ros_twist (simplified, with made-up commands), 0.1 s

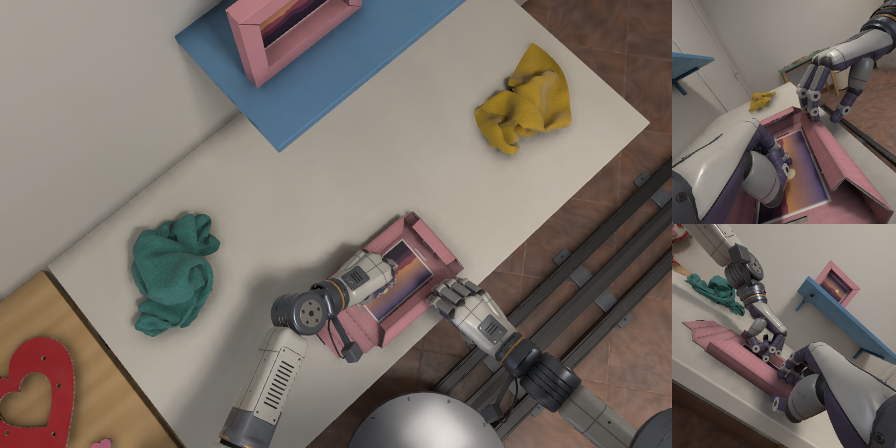R 337 -233 818, 58 3 -81, 81 4 58, 24, tips 15 27 124, 21 66 125, 4 66 125, -13 67 122, -27 69 109. L 429 -195 793, -24 -34 -91, -5 94 -34, 0, tips 21 -44 80, 17 -50 125, 6 -44 74, -10 -40 66, -23 -39 60. Base. Camera 390 -26 1816, 18 -16 -97, -67 -75 0

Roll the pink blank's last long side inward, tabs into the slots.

right_twist: {linear: {x: 0.026, y: -0.001, z: -0.006}, angular: {x: -0.02, y: 0.60, z: 0.00}}
right_gripper: {position: 0.024}
right_thumb: {thumb_x: 0.000, thumb_y: 0.000, thumb_z: 0.000}
right_index: {index_x: 0.000, index_y: 0.000, index_z: 0.000}
right_middle: {middle_x: 0.000, middle_y: 0.000, middle_z: 0.000}
right_ring: {ring_x: 0.000, ring_y: 0.000, ring_z: 0.000}
right_little: {little_x: 0.000, little_y: 0.000, little_z: 0.000}
left_twist: {linear: {x: 0.000, y: 0.000, z: 0.000}, angular: {x: 0.00, y: 0.00, z: 0.00}}
left_gripper: {position: 0.000}
left_thumb: {thumb_x: 0.000, thumb_y: 0.000, thumb_z: 0.000}
left_index: {index_x: 0.000, index_y: 0.000, index_z: 0.000}
left_middle: {middle_x: 0.000, middle_y: 0.000, middle_z: 0.000}
left_ring: {ring_x: 0.000, ring_y: 0.000, ring_z: 0.000}
left_little: {little_x: 0.000, little_y: 0.000, little_z: 0.000}
cmd_vel: {linear: {x: 0.000, y: 0.000}, angular: {z: 0.00}}
